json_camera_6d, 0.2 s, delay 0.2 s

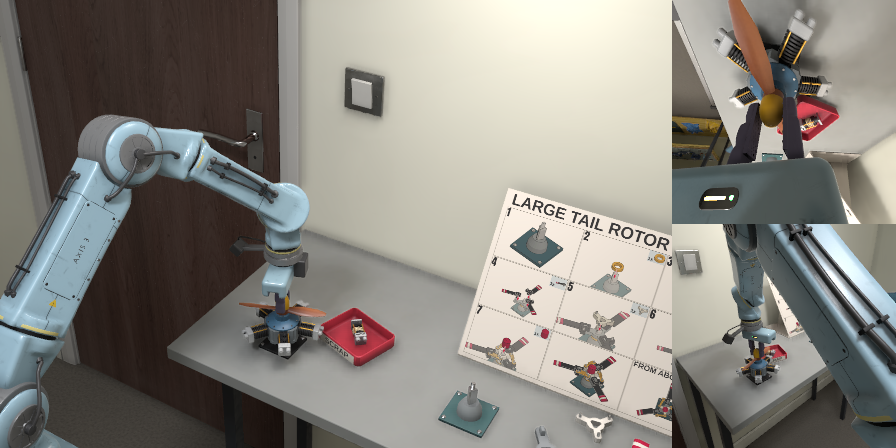R -95 133 1613, -2 84 54, 18 -53 83, 24. Camera 1092, 2 -84 -54
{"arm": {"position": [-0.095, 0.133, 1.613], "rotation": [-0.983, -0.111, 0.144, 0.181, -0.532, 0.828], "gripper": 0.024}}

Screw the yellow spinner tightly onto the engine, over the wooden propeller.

{"arm": {"position": [-0.089, 0.136, 1.609], "rotation": [-0.551, -0.465, 0.693, 0.834, -0.290, 0.469], "gripper": 0.000}}
